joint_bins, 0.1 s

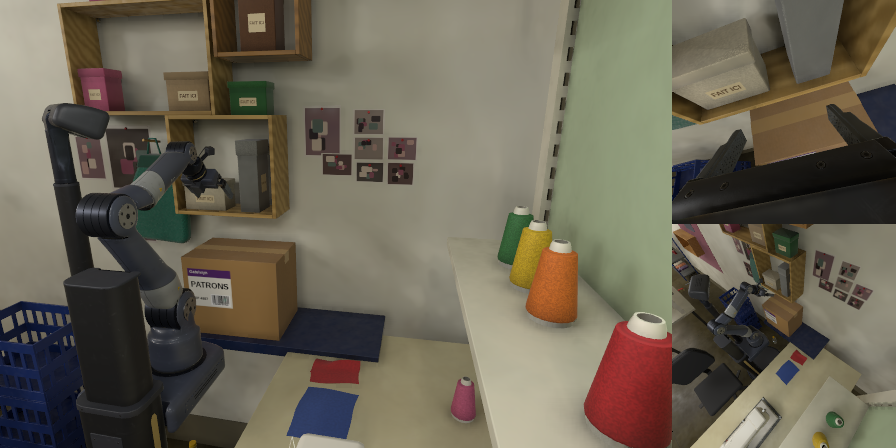R joints -2 -25 92 -2 66 2, 361 4 553, 73 0 -68, -1 -100 0, 110. Torso joints 527. Camera -844 -664 807, 95 19 -26, 20 -98 0

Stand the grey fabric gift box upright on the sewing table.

145 127 129 147 116 110 255 128
